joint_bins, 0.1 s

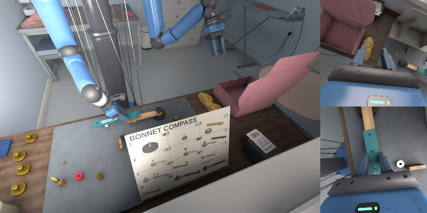R joints -2 -13 104 29 -84 104, 377 -96 79, 11 48 -87, 98 -22 0, 33. L joints 40 4 135 25 -107 154, 444 408 346, 61 0 -79, 0 -100 0, 45. Torso joints 752. Base. Camera 855 -206 689, -54 38 -75, 53 85 4

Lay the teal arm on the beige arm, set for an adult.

128 128 127 128 129 127 63 128 128 128 128 128 128 121 128 128 128 128
